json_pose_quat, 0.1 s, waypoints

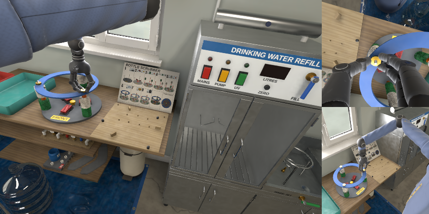R 754 -209 213, -1 0 -100, 2 100 0, 17, tips 0 -22 176, 15 17 178, -15 17 177. Base. Camera -155 -596 760, 82 -8 -57, -1 -99 11
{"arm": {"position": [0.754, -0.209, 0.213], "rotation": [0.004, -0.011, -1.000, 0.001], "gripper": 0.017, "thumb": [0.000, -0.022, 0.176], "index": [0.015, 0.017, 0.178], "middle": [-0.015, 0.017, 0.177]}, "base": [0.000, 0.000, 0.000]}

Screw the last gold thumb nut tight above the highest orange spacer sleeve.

{"arm": {"position": [0.754, -0.208, 0.215], "rotation": [0.005, -0.162, -0.987, 0.001], "gripper": 0.003, "thumb": [0.000, -0.009, 0.172], "index": [0.015, 0.009, 0.174], "middle": [-0.015, 0.008, 0.174]}}
